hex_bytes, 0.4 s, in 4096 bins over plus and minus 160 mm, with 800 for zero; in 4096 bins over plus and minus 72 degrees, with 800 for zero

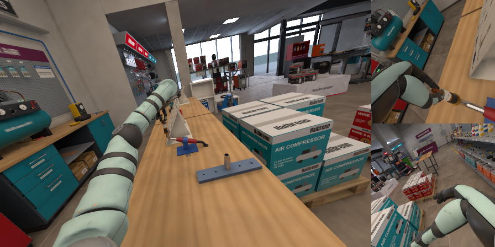R 348 99 -99, 13 37 92, 97 14 -19, 81, tips 13 -10 103, 18 89 104, 3 90 105. L -170 224 643, 0 100 0, 87 0 -50, 0, tips 13 -31 104, 14 -48 105, 6 -37 60. Base. Head 47 12. Camera 439, -7 37 93, 98 19 0

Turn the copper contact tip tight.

8017F77FC8008008000008008008008008008008008008007EE7FF8007FF7FACA8FEB8008008008008008008017FE7D8800800800800800
